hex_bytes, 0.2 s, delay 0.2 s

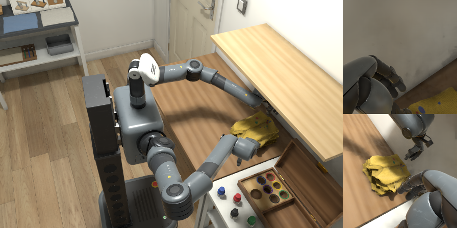R 353 1097 809, 5 100 8, 55 -9 83, 86, tips 17 -5 123, 28 98 125, 6 98 125, -17 98 121. L 579 1177 1148, 5 100 2, -91 5 -42, 29, tips 17 -24 124, 26 -70 125, 6 -70 125, -15 -70 121. Base. Camera 1300, 2 72 69, 100 -3 0

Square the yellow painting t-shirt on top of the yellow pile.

8008008008008008001B68008008008008008008008008008008008007B98817AC810801863B1F800800800800800800800800800800800800800800800
